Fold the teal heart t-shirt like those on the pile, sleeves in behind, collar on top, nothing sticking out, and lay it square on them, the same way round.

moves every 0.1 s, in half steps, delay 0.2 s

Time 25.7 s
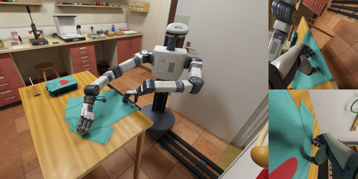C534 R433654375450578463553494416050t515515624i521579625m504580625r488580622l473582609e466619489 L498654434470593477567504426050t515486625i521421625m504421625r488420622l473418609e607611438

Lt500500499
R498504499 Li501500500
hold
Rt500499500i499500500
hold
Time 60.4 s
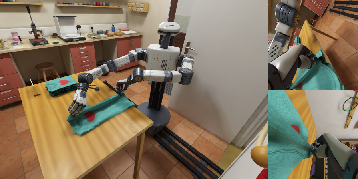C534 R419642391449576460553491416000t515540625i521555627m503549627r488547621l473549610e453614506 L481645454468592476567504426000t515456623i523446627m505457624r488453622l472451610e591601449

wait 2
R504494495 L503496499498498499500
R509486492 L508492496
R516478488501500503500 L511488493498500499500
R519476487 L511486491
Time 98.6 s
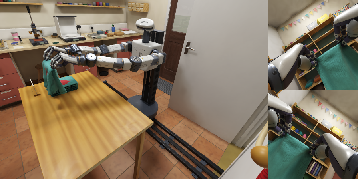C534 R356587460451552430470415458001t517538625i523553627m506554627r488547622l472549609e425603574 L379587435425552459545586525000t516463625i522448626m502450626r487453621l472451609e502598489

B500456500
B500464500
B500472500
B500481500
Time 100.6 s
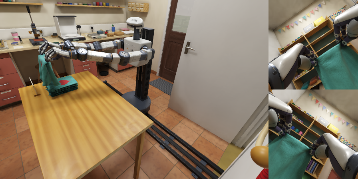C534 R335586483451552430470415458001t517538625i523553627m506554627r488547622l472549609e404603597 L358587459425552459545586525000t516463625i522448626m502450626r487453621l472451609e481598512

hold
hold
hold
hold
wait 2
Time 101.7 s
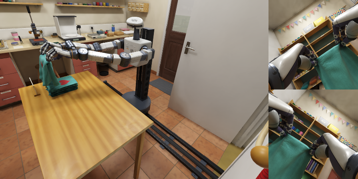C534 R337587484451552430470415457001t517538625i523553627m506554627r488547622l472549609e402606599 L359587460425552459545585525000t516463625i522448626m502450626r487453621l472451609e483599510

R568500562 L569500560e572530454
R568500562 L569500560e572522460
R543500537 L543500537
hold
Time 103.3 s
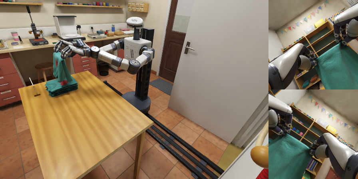C534 R354586499451552430470415458001t517538625i523553627m506554627r488547622l472549609e395625614 L376586475425552459545586525000t516463625i522448626m502450626r487453621l472451609e503609496

hold
hold
hold
hold
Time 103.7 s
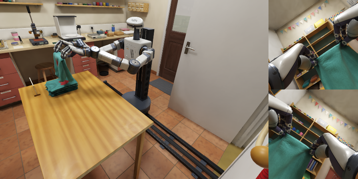C534 R354586499451552430470415458001t517538625i523553627m506554627r488547622l472549609e395625614 L376586475425552459545586525000t516463625i522448626m502450626r487453621l472451609e503609496

hold
hold
hold
hold
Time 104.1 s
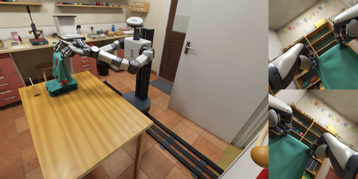C534 R354586499451552430470415458001t517538625i523553627m506554627r488547622l472549609e395625614 L376586475425552459545586525000t516463625i522448626m502450626r487453621l472451609e503609496

hold
hold
hold
hold
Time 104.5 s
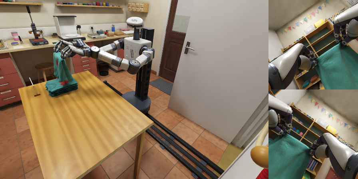C534 R354586499451552430470415458001t517538625i523553627m506554627r488547622l472549609e395625614 L376586475425552459545586525000t516463625i522448626m502450626r487453621l472451609e503609496

hold
hold
hold
hold
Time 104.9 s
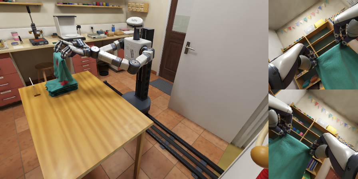C534 R354586499451552430470415458001t517538625i523553627m506554627r488547622l472549609e395625614 L376586475425552459545586525000t516463625i522448626m502450626r487453621l472451609e503609496

hold
hold
hold
hold
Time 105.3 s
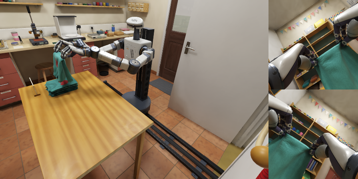C534 R354586499451552430470415458001t517538625i523553627m506554627r488547622l472549609e395625614 L376586475425552459545586525000t516463625i522448626m502450626r487453621l472451609e503609496

hold
hold
hold
hold
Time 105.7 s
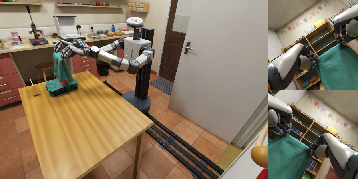C534 R354586499451552430470415458001t517538625i523553627m506554627r488547622l472549609e395625614 L376586475425552459545586525000t516463625i522448626m502450626r487453621l472451609e503609496

hold
hold
hold
hold
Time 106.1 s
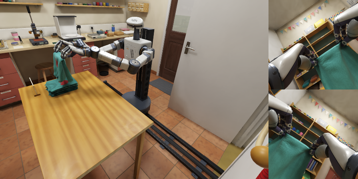C534 R354586499451552430470415458001t517538625i523553627m506554627r488547622l472549609e395625614 L376586475425552459545586525000t516463625i522448626m502450626r487453621l472451609e503609496

hold
hold
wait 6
R482496484 L482496484
R465490466 L465490466
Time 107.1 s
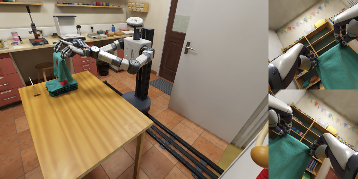C534 R354586499451552430470415458001t517538625i523553627m506554627r488547622l472549609e395625614 L376586475425552459545586525000t516463625i522448626m502450626r487453621l472451609e503609496

R455488456 L455490458
R456490459 L456488459
R456488461 L456488459
R458488459 L458486461
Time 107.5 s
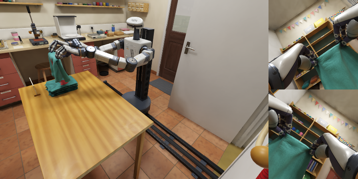C534 R346585492451552430470415457001t517538625i523553627m506554627r488547622l472549609e396619609 L369585468425552459546585525000t516463625i522448626m502450626r487453621l472451609e497606499

R459490457500500500500 L456490461500500500500
R466490468 L468490469
R483492488 L487490483
hold
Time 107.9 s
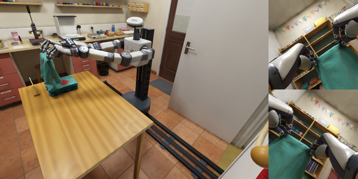C534 R337582484452552430470415457001t517538625i523553627m506554627r488547622l472549609e402605600 L359583460425552459546585525000t516463625i522448626m502450626r487453621l472451609e485598508

hold
hold
R498500499 L500502500
hold
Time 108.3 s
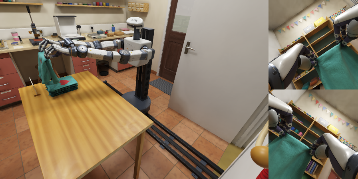C534 R336582483451552430470415457001t517538625i523553627m506554627r488547622l472549609e404600597 L359582459425552459546585525000t516463625i522448626m502450626r487453621l472451609e481595512

hold
hold
hold
hold
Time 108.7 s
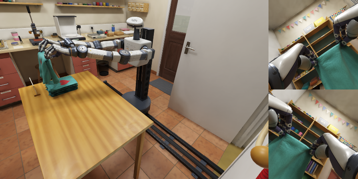C534 R336582483451552430470415457001t517538625i523553627m506554627r488547622l472549609e405600597 L359582459425552459546585525000t516463625i522448626m502450626r487453621l472451609e482595512

hold
hold
hold
hold
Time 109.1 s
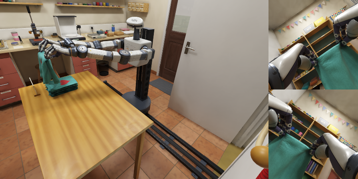C534 R336582483451552430470415457001t517538625i523553627m506554627r488547622l472549609e405600597 L359582459425552459546585525000t516463625i522448626m502450626r487453621l472451609e482595512

hold
hold
hold
hold
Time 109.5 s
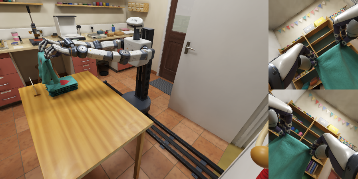C534 R336582483451552430470415457001t517538625i523553627m506554627r488547622l472549609e405600597 L359582459425552459546585525000t516463625i522448626m502450626r487453621l472451609e482595512

hold
hold
hold
hold
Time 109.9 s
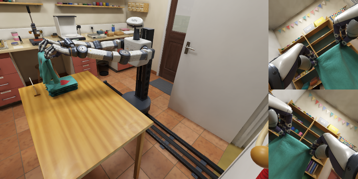C534 R336582483451552430470415457001t517538625i523553627m506554627r488547622l472549609e405600597 L359582459425552459546585525000t516463625i522448626m502450626r487453621l472451609e482595512

hold
hold
hold
hold
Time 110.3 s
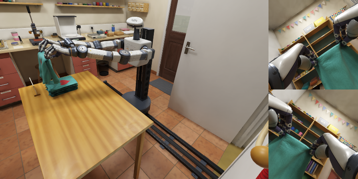C534 R336582483451552430470415457001t517538625i523553627m506554627r488547622l472549609e405600597 L359582459425552459546585525000t516463625i522448626m502450626r487453621l472451609e482595512

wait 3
R498506499 L499504497499500502500
R497512497497500501500 L497510497
R497516495 L495516496
R496516494497500501500 L493518496499500502500
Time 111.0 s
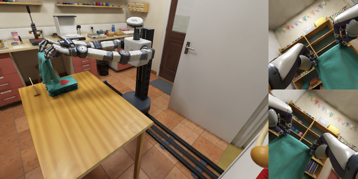C534 R336582483451552430470415457001t517538625i523553627m506554627r488547622l472549609e405600597 L359582459425552459545585525000t516463625i522448626m502450626r487453621l472451609e481595512

R495516496 L496518494497498503500
R496518494497500503500 L496520494
R496522494 L496522494499500504500
R496524494497500501500 L495522496
